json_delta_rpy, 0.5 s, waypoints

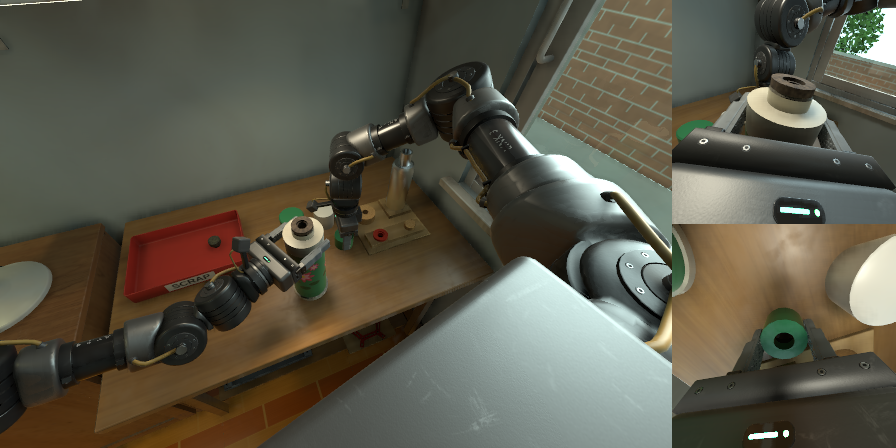R 515 -322 26, 0 0 -100, 94 -34 0, 54. L 449 -184 208, 26 -97 2, -97 -26 0, 83. Base. Camera 114 -41 660, 55 -35 -76, -54 -84 0

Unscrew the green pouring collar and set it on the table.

{"right": {"position": {"x": 0.9, "y": -0.5, "z": -1.1}, "rotation": {"roll": 0.1, "pitch": 0.0, "yaw": 0.1}, "grip": 0.64}, "left": {"position": {"x": 0.2, "y": 0.6, "z": -9.1}, "rotation": {"roll": 0.8, "pitch": 0.2, "yaw": -0.1}, "grip": 0.66}, "base": {"forward": 0.1, "left": 0.0, "turn_left": 0.0}}
